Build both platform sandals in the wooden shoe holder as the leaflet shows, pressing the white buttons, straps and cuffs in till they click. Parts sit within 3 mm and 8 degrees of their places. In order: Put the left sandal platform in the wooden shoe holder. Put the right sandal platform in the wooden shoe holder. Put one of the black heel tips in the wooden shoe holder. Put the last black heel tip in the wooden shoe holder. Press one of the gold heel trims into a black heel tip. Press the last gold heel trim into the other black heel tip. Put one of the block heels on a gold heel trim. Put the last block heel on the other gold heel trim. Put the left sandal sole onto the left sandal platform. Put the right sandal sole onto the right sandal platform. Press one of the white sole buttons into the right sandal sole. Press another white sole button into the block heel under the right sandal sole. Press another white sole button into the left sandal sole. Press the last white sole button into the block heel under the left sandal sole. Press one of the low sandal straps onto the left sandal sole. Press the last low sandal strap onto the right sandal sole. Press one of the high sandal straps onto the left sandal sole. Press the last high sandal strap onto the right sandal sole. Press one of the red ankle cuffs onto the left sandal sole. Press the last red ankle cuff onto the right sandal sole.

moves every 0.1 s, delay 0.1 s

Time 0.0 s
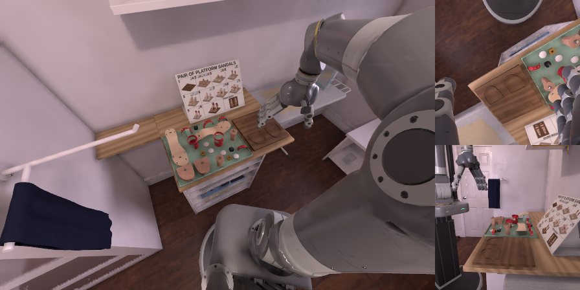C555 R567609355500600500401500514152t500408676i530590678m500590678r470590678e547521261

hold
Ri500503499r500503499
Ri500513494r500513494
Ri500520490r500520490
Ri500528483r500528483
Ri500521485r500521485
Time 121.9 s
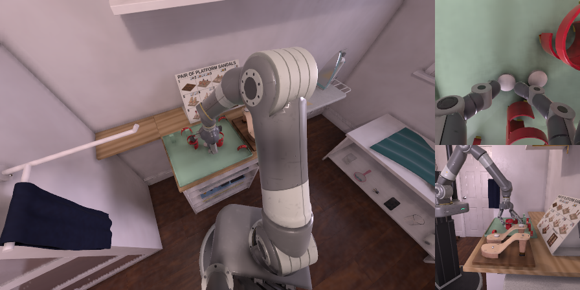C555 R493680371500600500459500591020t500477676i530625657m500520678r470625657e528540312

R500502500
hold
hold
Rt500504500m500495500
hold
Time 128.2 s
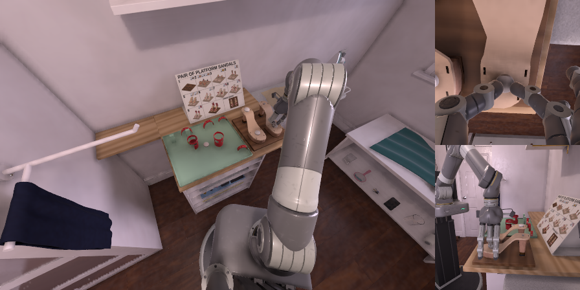C555 R591670411499600500590500544009t500481674i530595676m500514677r470595677e559554330

Rt500495501i500524486m500507500r500524486
Rt500493501i500521486m500510501r500521487
R499501500t500492501i500515489r500516489
Rt500492502i500505496
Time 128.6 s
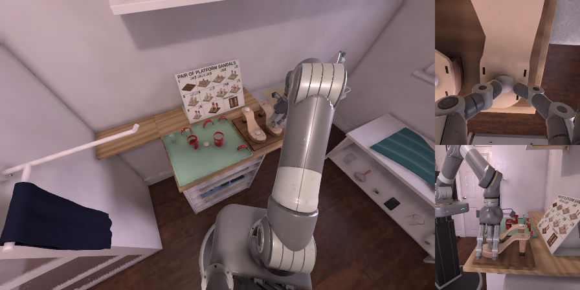C555 R591670411500600500590500545019t500479675i530617664m500520677r470618663e559554330

R499500500t500494502
Rt500497501i500505496r500505496
Rt500501500
R499499499
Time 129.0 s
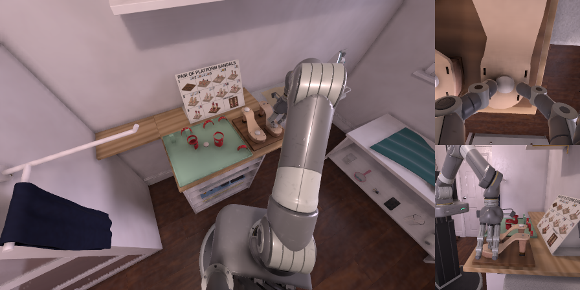C555 R591670411500600500590500545028t500472676i530623659m500523678r470623659e559554329

R490492497500504500500i500502498
R478483494500509500500t500505499m500497500
R461478490500515499500t500504499i500501499m500496499r500499501
R447477485500521500500i500502498m500497500r500500499
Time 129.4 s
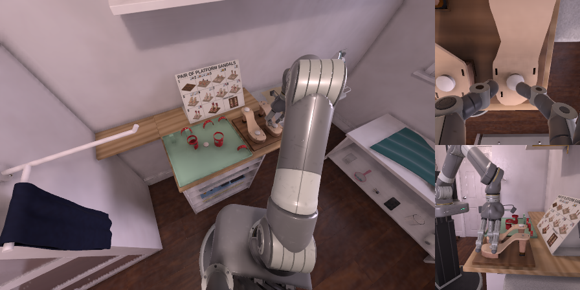C555 R584665409500600500594500535024t500475676i530622659m500522678r470625657e556551327

R440478483500524500500t500503499i500502498m500496499r500499501
R438479483499525500500t500501500i500503497m500500501r500501499
R437482483499525500500t500503500i500502498m500496499r500499501
R437484483499525500500t500499500i500503497m500501500r500500499
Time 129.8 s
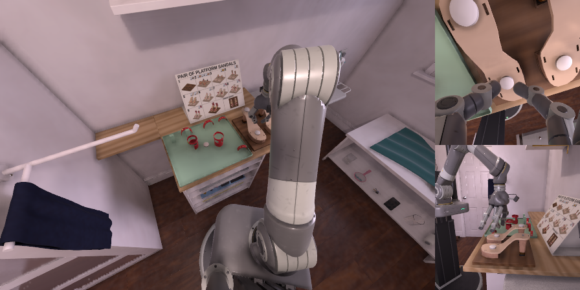C555 R558655401500600501600500499019t500478675i530621660m500520678r470625657e541541316

R436487482499525500500t500500501i500505496m500501500r500501500
R437490482499525500500
R437495483499525501500i500503497
R437500484499525501500e472499485
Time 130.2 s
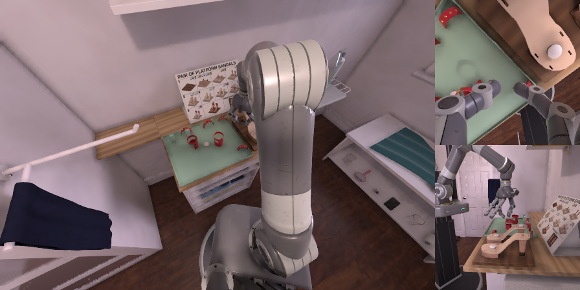C555 R530650393500600501592500460019t500478676i530625657m500520678r470625657e529536306

R438506483500525500500
R438512483500524500500
R440519484500523500500
R445526485500522500500
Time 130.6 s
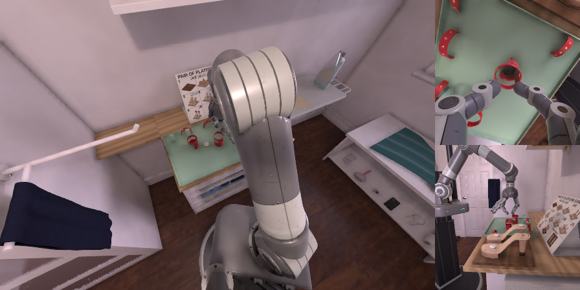C555 R502653385500600500570500429019t500478676i530625657m500520678r470625657e516536300

R459533489500516501500
R476537493500510501500
R491534497
R498527499
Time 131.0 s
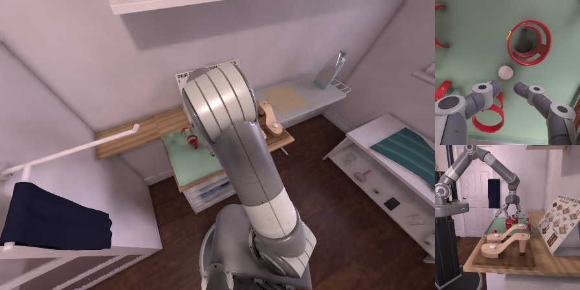C555 R486668381501600500553500415019t500478676i530625657m500520678r470625657e504542301

R501514500
hold
R501500500
hold
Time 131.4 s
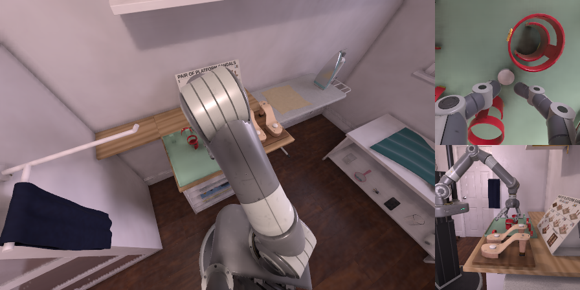C555 R486674381500600500553500415019t500478676i530625657m500520678r470625657e502545303

R500501500
R501505500
R501510499
R500513500500499500500
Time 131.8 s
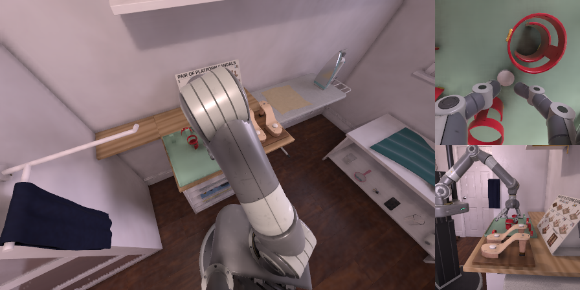C555 R486675381500600500553500415019t500478676i530625657m500520678r470625657e502546304

R499513500
R500509500
R501505500
R500503500
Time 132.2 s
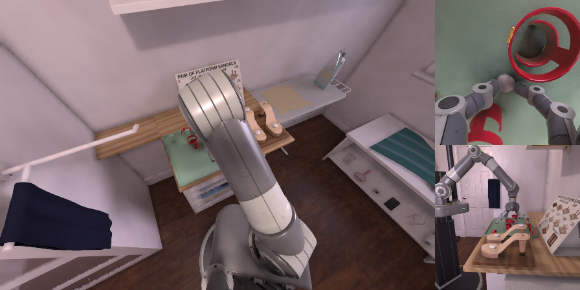C555 R486680381500600500554500416019t500478676i530625657m500520678r470625657e501548306

R500501500
hold
Rm500497501
Rt500501500m500496501
Rm500495500
R500500500m500494500
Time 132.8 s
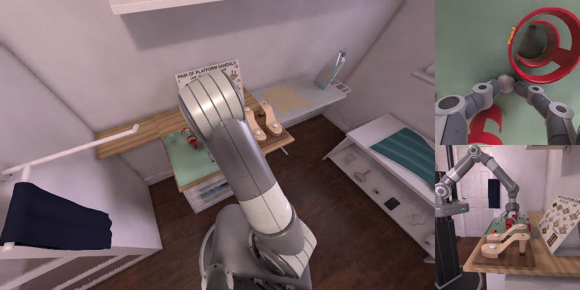C555 R486681381500600500554500416017t500478676i530625657m500518679r470625657e500548306

Rt500503499m500496498
R500500500t500506498i500496504m500492496r500496504
Ri500493506r500494505
Rt500506498i500493506m500493497r500493506
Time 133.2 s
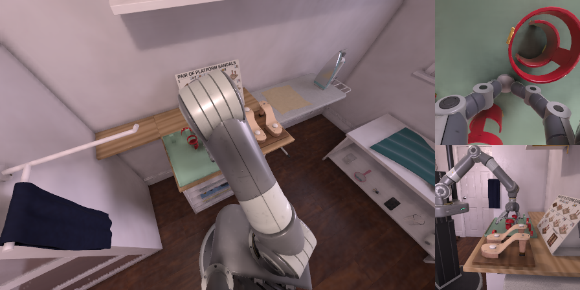C555 R486680381500600500554500416011t500480675i530623658m500514677r470623658e501548306

R500500500i500494504m500492498r500492506
R500499500t500505498i500493505m500491497r500492506
Rt500506498i500492506m500490496r500492506
R501497500t500507498i500492505m500489496r500492505
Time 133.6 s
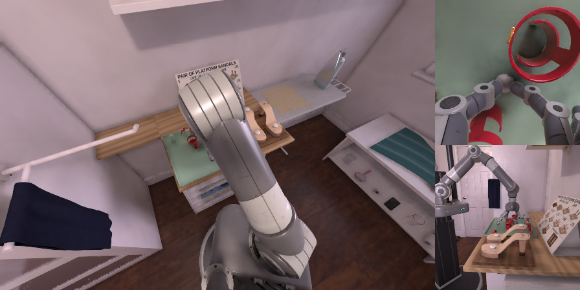C555 R486680381500600500554500416009t500481675i530614665m500513678r470614666e501548306

R501494500t500508497i500492505m500488495r500492505
R500490500i500492505m500487494r500492505
R500487500i500492505r500492505
R500487500i500492504r500493504
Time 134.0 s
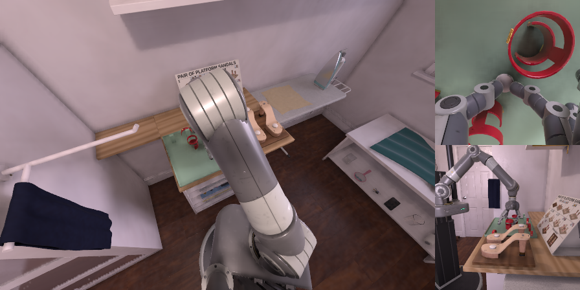C555 R486677381500600500554500416009t500481675i530604672m500513677r470604672e501547305

R500489500
R500494500
Ri500497501r500498501
hold
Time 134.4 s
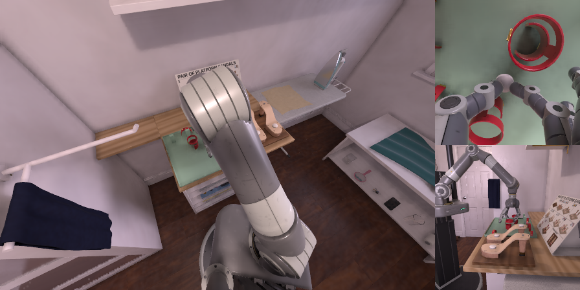C555 R486673381500600500554500416009t500481675i530596675m500513677r470598675e502545303

hold
R502486501
R505471503
R514462509
R525462515499501500500
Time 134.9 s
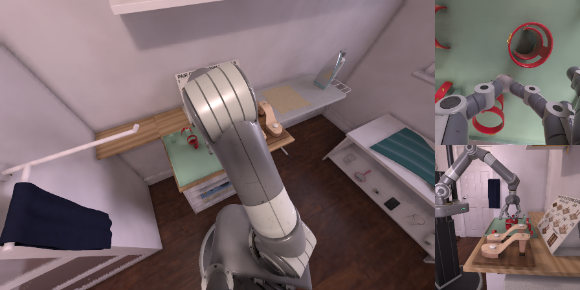C555 R488665382500600500554500416009t500481675i530595676m500513677r470598676e504542301

R537466524499502500500
R547472531500502500500
R552479534500502500500
R554484535
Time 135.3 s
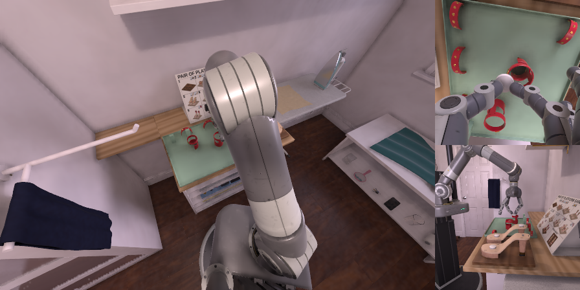C555 R505650393500600500552500414009t500481675i530595676m500513677r470598676e512540303

R554489536500502500500
R555493536500502500500
R555498535500502500500
R555501535501502500500
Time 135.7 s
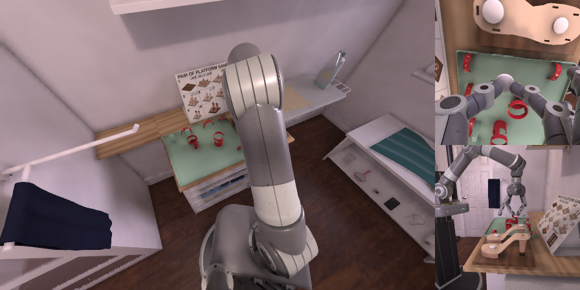C555 R530646410500600499549500413009t500481675i530595676m500513677r470598676e520545315

R554503535501502500500
R554504535501502500500
R555505536501502500500
R553506535501502500500
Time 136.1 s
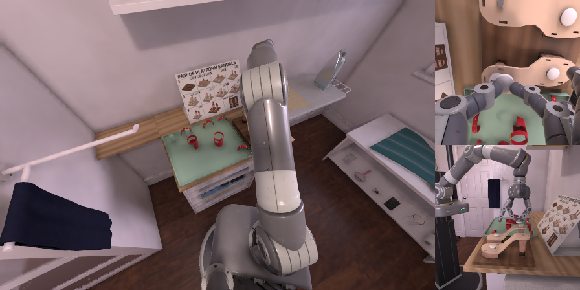C555 R554647425500600499547500412009t500481675i530595676m500513677r470598676e530556330

R547506530501502500500
R538506525501502500500
R525504517
R514502510
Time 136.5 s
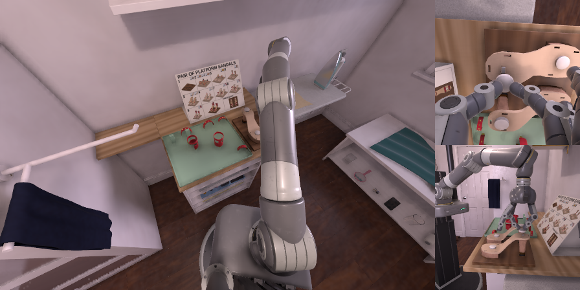C555 R573650438500600499544499410009t500481675i530595676m500513677r470598676e545573343

R506500505
hold
hold
hold
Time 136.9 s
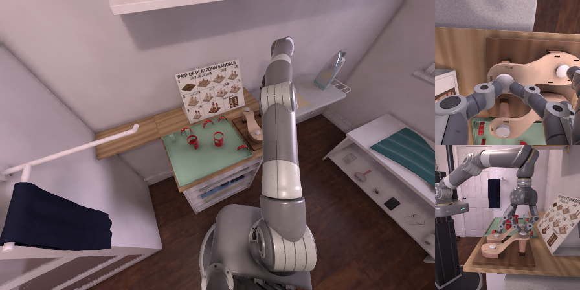C555 R575650440500600500544500410009t500481675i530595676m500513677r470598676e549577345

R500501500
R500502500
R500503500
R500504500
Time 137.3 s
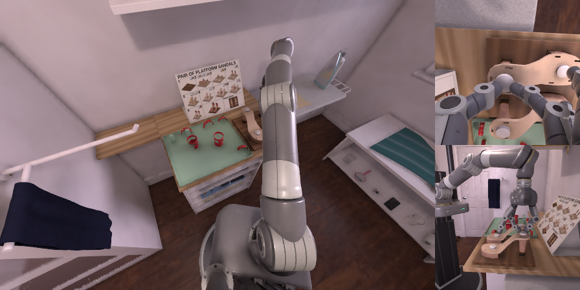C555 R575651440500600500544500410009t500481675i530595676m500513677r470598676e549577345

R500505500
R500505500
R500506500
R500506500
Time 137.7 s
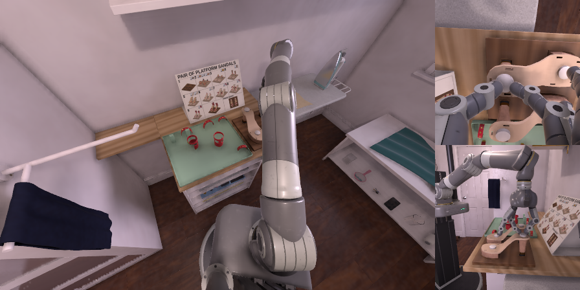C555 R575653440500600500544500410009t500481675i530595676m500513677r470598676e549578345

R500506500
hold
hold
R500503499t500507498i500502499m500488495r500501499
R500501499t500502499i500513493m500496498r500512493
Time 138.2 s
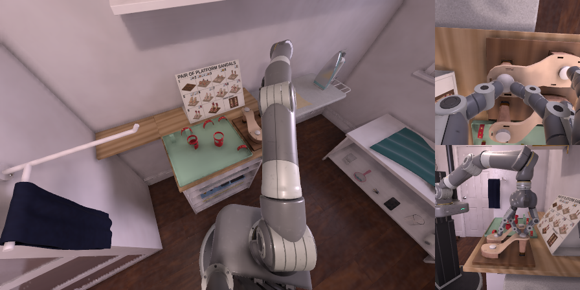C555 R575653440500600501544501410009t500482675i530595676m500514677r470598676e548577345

R500500500t500496501i500522487m500505500r500521487
Rt500494501i500520487m500508501r500521486
Rt500493501i500515490m500509501r500515489
Rt500493501i500510493r500509492
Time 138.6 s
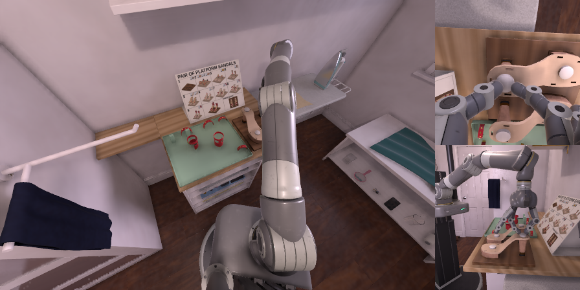C555 R575653440500600500544500410014t500480675i530614665m500517677r470616665e548577345

Rt500494501i500506495m500502500
Rt500497501
Rt500501500i500503497r500505496
R499499499t500501500m500501500r500505496
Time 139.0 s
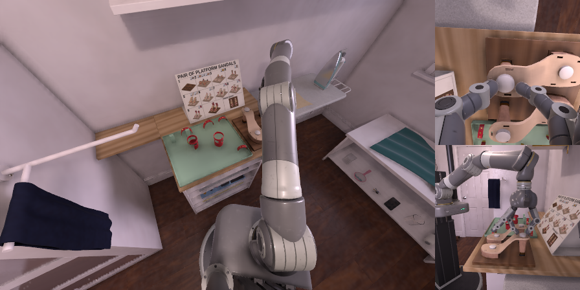C555 R575653440500600500544500410026t500474676i530621660m500523678r470620661e548577345

R493495499500501500500
R483490498
R468487496499502499500
R454487494499503499500
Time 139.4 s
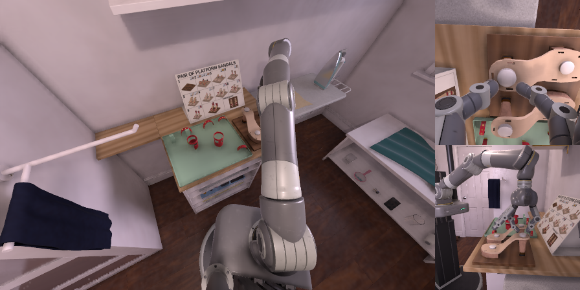C555 R572651439500600500543500410026t500474676i530622659m500523678r470624657e546575344

R443491493499503499500
R438495492498504499500
R436504491498504500500
R436513492498504500500
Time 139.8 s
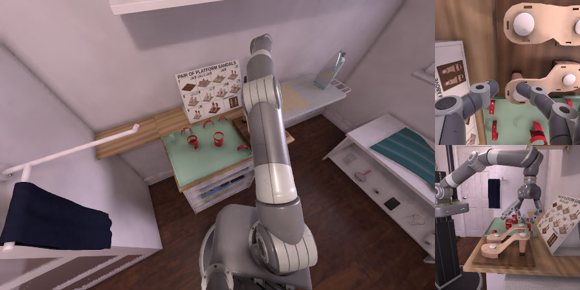C555 R548647436501600498538498408026t500474676i530622659m500523678r470625657e532570340

R437524492498504499500
R441533492498503499500
R452536493499503500500
R466535496
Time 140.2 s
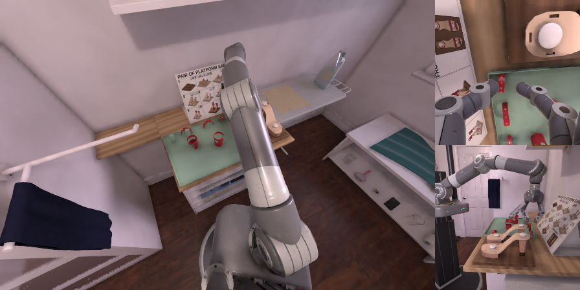C555 R520657432502600496533495406026t500474676i530622659m500523678r470625657e518572338

R481528498500501501500
R493520499
R499510499
R500502499500500500500
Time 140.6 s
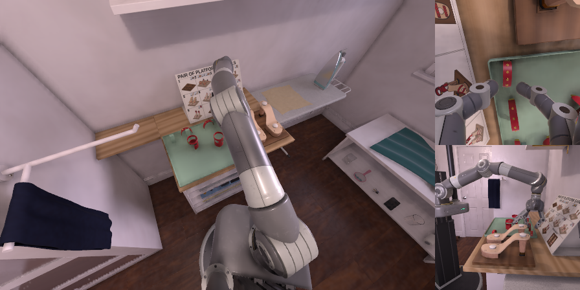C555 R510670431502600495530495405026t500474676i530622659m500523678r470625657e512578338

R500499500
hold
hold
hold
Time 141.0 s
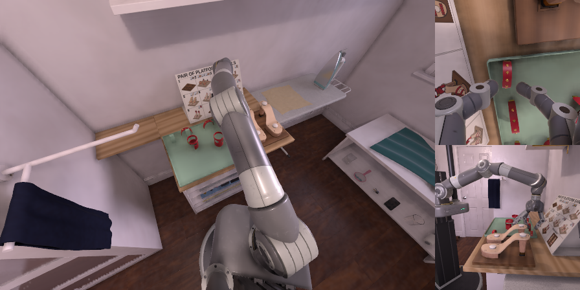C555 R510670431502600495530495405026t500474676i530622659m500523678r470625657e512578338

hold
R501499500
hold
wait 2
R500506500
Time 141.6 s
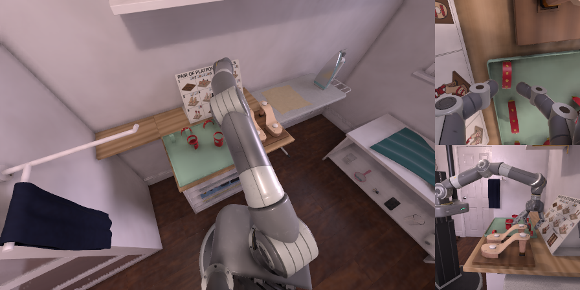C555 R510670431502600495530495405026t500474676i530622659m500523678r470625657e512578338

R500511499500499500500
R500514499
R500512499t500505500i500502498m500496500
R500509500t500506500m500495500
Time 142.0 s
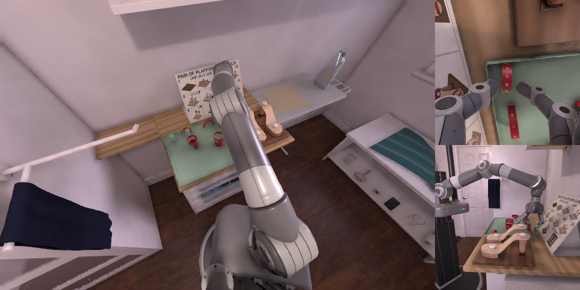C555 R510674431502600495531495405026t500474676i530622659m500523678r470625657e512579339

R500506500t500506500m500495500
Rt500506500m500495500
Rt500506500m500495500
Rt500501500m500498500
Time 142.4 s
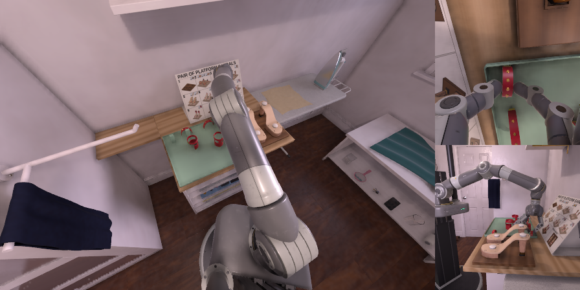C555 R510677431502600495531495405015t500480676i530621660m500518678r470625657e512580339

R500500500t500504498i500502498m500492497r500499501
Rt500509496i500499501m500485494r500495504
Rt500513494i500495504m500480491r500492506
R500498500i500492506r500493506
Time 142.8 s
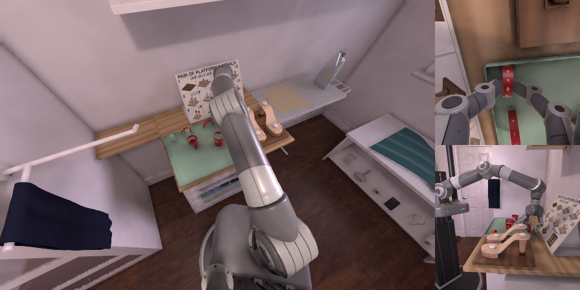C555 R510677431502600495531495405012t500482676i530620661m500517678r470624658e512580339

R500494500t500513495i500492506m500481492r500492506
R500490500i500492506r500492506
R500487499i500492505r500492506
R500487499i500495503r500492505
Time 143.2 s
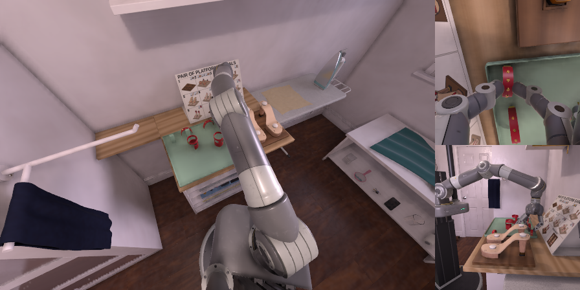C555 R510675431502600495531495405010t500483675i530612668m500516678r470613666e512579339

R500489500r500492505
Ri500496502
R501498500i500495503r500494503
hold
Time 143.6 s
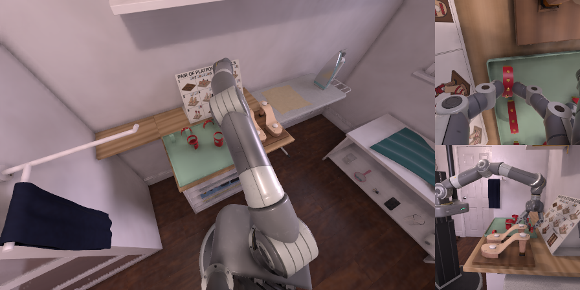C555 R510670431502600495531495405010t500483675i530606671m500516678r470604672e512578338

Ri500496502r500495502
R501498500r500495502
R505485498
R511470496500499500500i500497501r500496502
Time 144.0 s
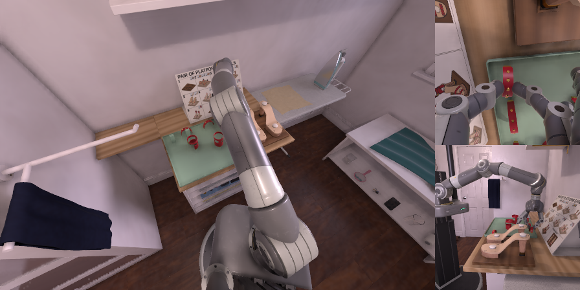C555 R511670430502600495531495405010t500483675i530600674m500516678r470598675e512577338

R520459493
R530457490500499500500
R541460487499498500500i500497501
R549466483499497500500
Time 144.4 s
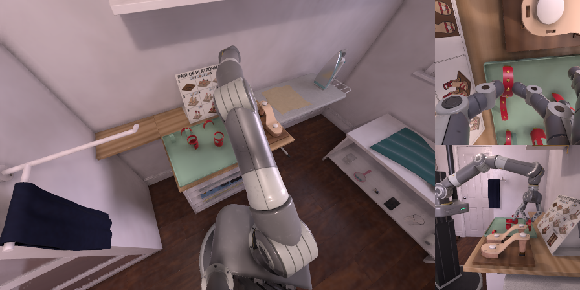C555 R519654428502600496533495406010t500483675i530597675m500516678r470594677e516567334

R557478481
R561489480499498500500
R562501480499497499500
R561511480499497499500
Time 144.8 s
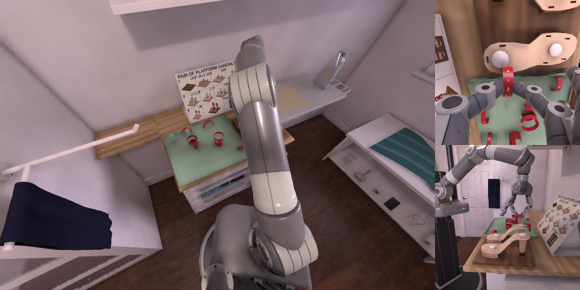C555 R544644420502600495536495407010t500483675i530594676m500516678r470594677e525555328

R561519479499497500500
R561523480500497500500
R557526481500497499500
R550527483500498499500
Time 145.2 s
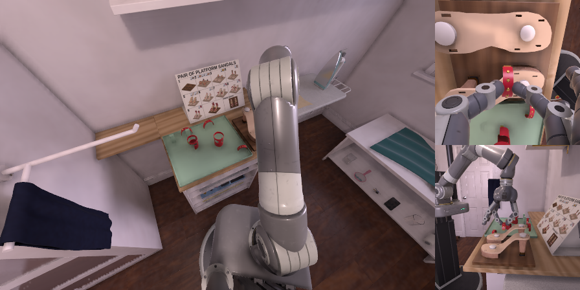C555 R571651411502600495541495409010t500483675i530594676m500516678r470594677e535552327

R540525486500499499500
R532522489500499499500
R521516493
R512511496
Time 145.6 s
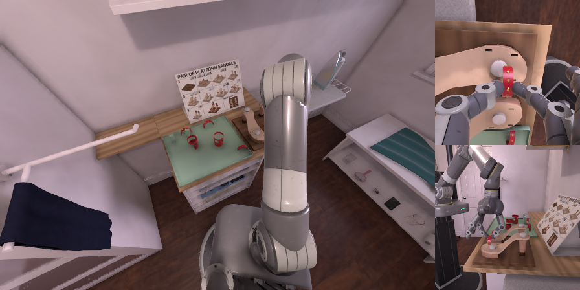C555 R590662405503600495543494410010t500483675i530594676m500516678r470594677e543554330

R505505498
R502501499500499500500
hold
hold
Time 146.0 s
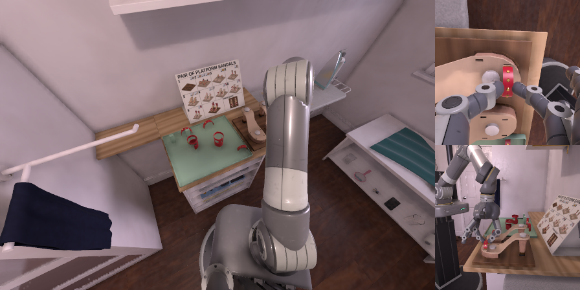C555 R593665404503600495544494410010t500483675i530594676m500516678r470594677e545555331

hold
hold
R499500500
hold
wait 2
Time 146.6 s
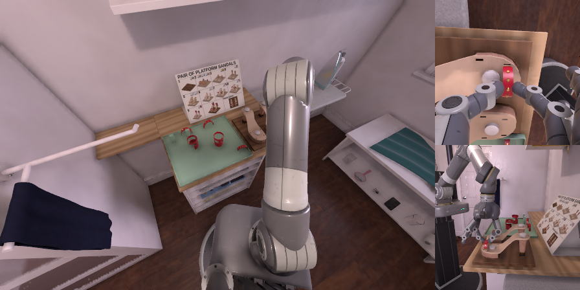C555 R593665404503600495544494410010t500483675i530594676m500516678r470594677e545555331

R500500500
R500501500
R500503500
R500504500
R500505500
R500505500
